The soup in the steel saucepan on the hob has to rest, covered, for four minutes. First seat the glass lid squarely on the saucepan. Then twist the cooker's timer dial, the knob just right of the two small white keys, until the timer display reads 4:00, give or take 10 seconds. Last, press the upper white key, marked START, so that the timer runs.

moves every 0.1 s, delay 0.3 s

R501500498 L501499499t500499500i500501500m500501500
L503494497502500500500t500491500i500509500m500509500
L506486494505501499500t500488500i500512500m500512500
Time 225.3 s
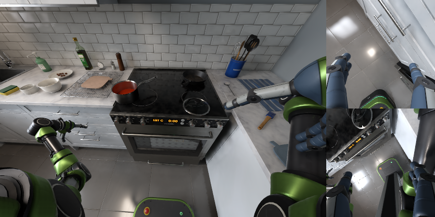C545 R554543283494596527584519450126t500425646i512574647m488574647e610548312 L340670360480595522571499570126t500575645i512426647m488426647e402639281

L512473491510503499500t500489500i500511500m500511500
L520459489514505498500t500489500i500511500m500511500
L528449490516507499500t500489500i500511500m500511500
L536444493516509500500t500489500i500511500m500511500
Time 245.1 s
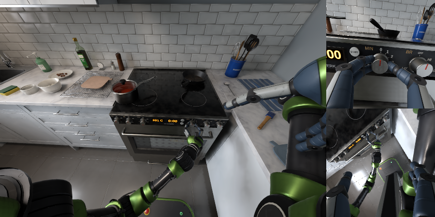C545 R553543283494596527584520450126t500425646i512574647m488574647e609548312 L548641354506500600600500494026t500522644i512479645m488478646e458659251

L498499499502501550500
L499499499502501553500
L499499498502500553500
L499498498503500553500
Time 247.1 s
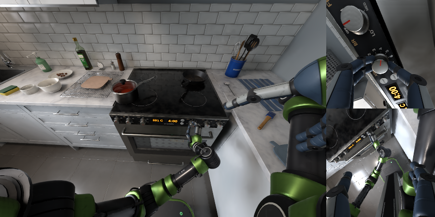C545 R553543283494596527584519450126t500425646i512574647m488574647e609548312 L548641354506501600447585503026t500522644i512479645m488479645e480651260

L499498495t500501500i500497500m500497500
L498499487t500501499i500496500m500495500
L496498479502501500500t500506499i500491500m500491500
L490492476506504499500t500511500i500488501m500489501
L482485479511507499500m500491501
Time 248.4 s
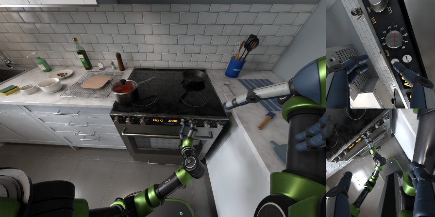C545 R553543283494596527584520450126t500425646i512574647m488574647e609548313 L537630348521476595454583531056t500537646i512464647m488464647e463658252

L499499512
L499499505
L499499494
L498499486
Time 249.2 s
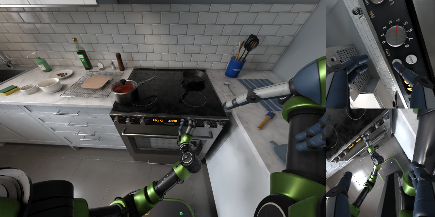C545 R553543283494596527584520450126t500425646i512574647m488574647e609548313 L536629352522475594454582533056t500537646i512464647m488464647e462658253

hold
hold
hold
L499496493t500508500i500491500m500492500
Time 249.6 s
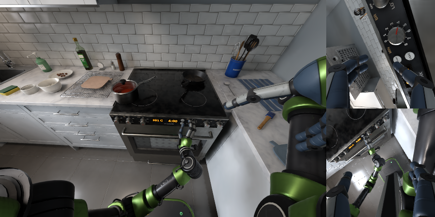C544 R553543283494596527584520450126t500425646i512574647m488574647e609548313 L536629347522475594454582533056t500537646i512464647m488464647e460658251

L498492485t500514500i500486500m500486500
L497486473
L497482465
L497480460
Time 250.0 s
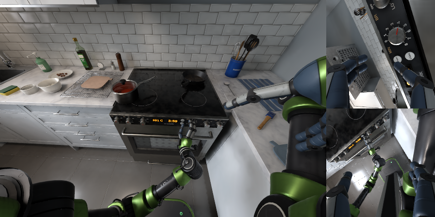C545 R553543283494596527584520450126t500425646i512574647m488574647e609548312 L536629346522475594454582533064t500541646i512460647m488460647e460658251

L497480460
L497483466
L498487475
L498492485
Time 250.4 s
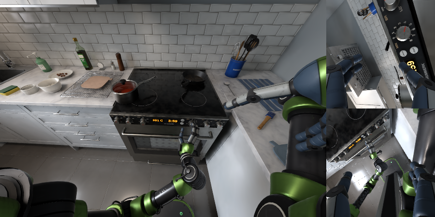C544 R553543283494596527584520450126t500425646i512574647m488574647e609548313 L536623335522475594454582533083t500551646i512451647m488451647e459659248

hold
hold
hold
hold
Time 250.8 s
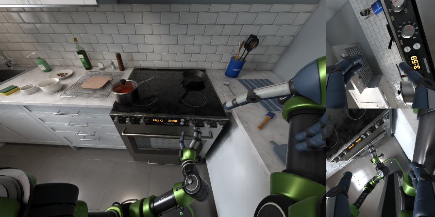C544 R553543283494596527584520450126t500425646i512574647m488574647e609548313 L535619327522475594454582533083t500551646i512451647m488450647e458659247

hold
hold
hold
hold
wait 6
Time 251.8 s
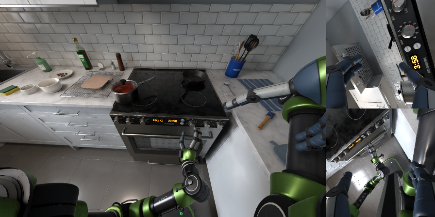C544 R553543283494596527584520450126t500425646i512574647m488574647e609548313 L535619327522475594454582533083t500551646i512451647m488450647e458659247

hold
hold
hold
hold
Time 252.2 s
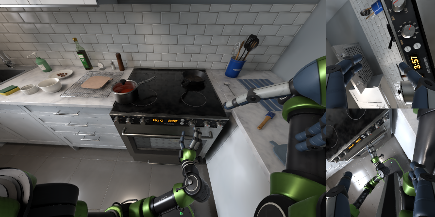C544 R553543283494596527584520450126t500425646i512574647m488574647e609548313 L535619327522475594454582533083t500551646i512451647m488450647e458659247

hold
hold
hold
hold
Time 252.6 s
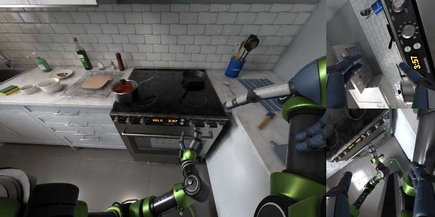C544 R553543283494596527584520450126t500425646i512574647m488574647e609548313 L535619327522475594454582533083t500551646i512451647m488450647e458659247

done
